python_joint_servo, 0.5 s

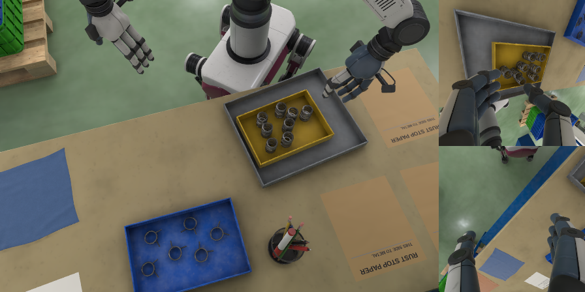R joints 151 16 48 87 139 75 137, 578 -101 1072, 0 0 -100, 0 100 0, 126, tips 0 -75 145, 23 74 147, 0 74 147, -23 74 147. L joints 153 -6 -70 134 70 -73 30, 372 424 988, 34 -28 -90, 72 -54 44, 39, tips 0 29 145, 23 -28 147, 0 -28 147, -23 -28 146. Torso joints 147. Camera 924 419 1764, -32 -22 -92, -50 87 -4
right.servo_j([2.635, 0.280, 0.846, 1.514, 2.422, 1.318, 2.382])
right.gripper.move(0.126)
right.move_thumb(0.000, -0.075, 0.145)
right.move_index(0.023, 0.074, 0.147)
right.move_middle(0.000, 0.074, 0.147)
right.move_ring(-0.023, 0.074, 0.147)
left.servo_j([2.677, -0.102, -1.222, 2.337, 1.219, -1.273, 0.524])
left.gripper.move(0.039)
left.move_thumb(0.000, 0.029, 0.145)
left.move_index(0.023, -0.028, 0.147)
left.move_middle(0.000, -0.028, 0.147)
left.move_ring(-0.023, -0.028, 0.146)
torso.move(0.147)

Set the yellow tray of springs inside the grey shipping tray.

finish()
